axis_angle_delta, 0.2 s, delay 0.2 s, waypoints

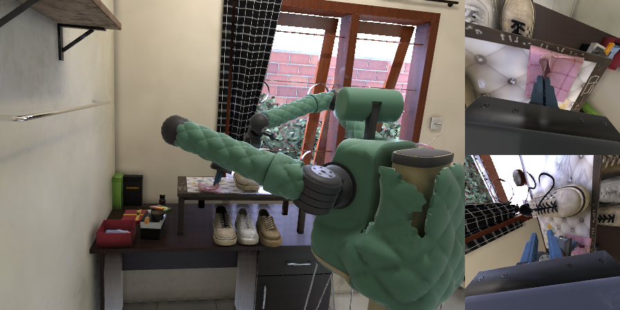R 697 -24 1182, 62 -34 -71, -62 34 -71, 20. L 810 97 987, 13 24 -96, 47 84 28, 2. Base. Camera -510 1065 1457, 76 -62 -19, -62 -78 6

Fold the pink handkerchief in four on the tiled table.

right position: 0.0 0.1 0.0; rotation: -0.33 0.79 -0.51 0.6
left position: -0.4 -0.6 -0.8; rotation: 0.88 -0.47 0.00 1.8; gripper: 2.0
base: 0.0 0.0 0.0
